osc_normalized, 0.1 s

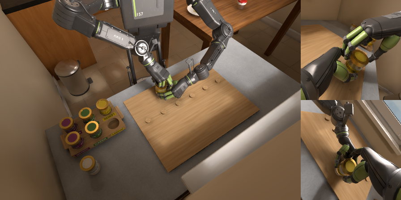R 431 -16 947, 0 0 -100, 70 72 0, 69, tips 14 5 125, 24 89 125, 7 89 125, -10 41 66, -21 39 60. L 434 -12 894, -44 -75 -49, -86 51 -1, 51, tips 15 -15 124, 25 -80 125, 7 -80 125, -10 -43 56, -22 -42 51. Base. Camera 979 -170 1650, -55 9 -83, 22 97 -4

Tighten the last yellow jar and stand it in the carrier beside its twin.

[0.002, 0.003, 0.003, 0.013, 0.001, 0.055, -0.44, 0.000, 0.000, 0.000, 0.000, 0.000, 0.000, 0.000, 0.000, 0.000, 0.000, 0.000, 0.000, 0.000, 0.000, 0.000, 0.000, 0.000, 0.000, 0.000, 0.000, 0.000, 0.25, 0.000, 0.000, 0.000, 0.000, 0.000, 0.000, 0.000, 0.000, 0.000, 0.000, 0.000, 0.000, 0.000, 0.000, 0.000, 0.000, 0.000, 0.000]
